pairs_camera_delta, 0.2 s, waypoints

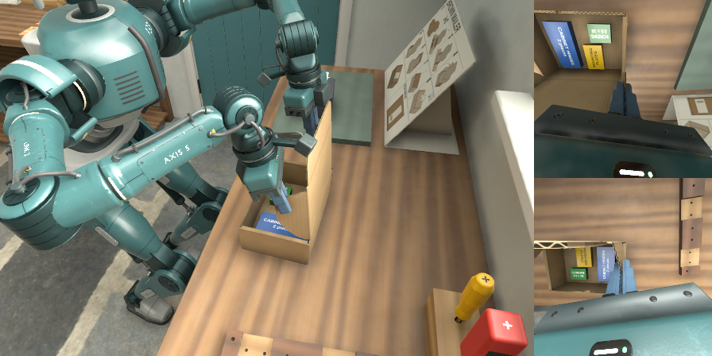R 31 48 696, 35 71 61, -9 68 -73, 2. L 100 -99 848, 20 76 62, 50 -62 61, 2. Base. Camera 1430, -4 -73 -69

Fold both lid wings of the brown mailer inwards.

R: position x=-1 y=-6 z=+11 rotation rx=+1.2 ry=+11.9 rz=+7.7 grip=-2 | L: position x=-6 y=+7 z=-2 rotation rx=-2.3 ry=-8.5 rz=-11.3 grip=-2 | base forward=+0 left=+0 turn_left=+0.0
